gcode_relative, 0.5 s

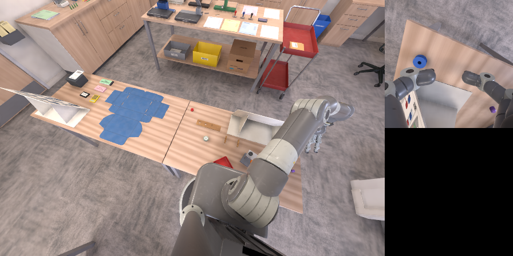R 623 -441 878, -4 0 -100, -94 -35 4, 40, tips 0 -33 158, 30 125 157, 0 31 160, -30 125 156. Base. Camera 2 176 1721, 45 15 -88, 31 -95 0

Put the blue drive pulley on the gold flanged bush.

G91 G1 X45.0 Y28.8 Z-30.0 A-0.1 B-0.3 C5.5 S40.8
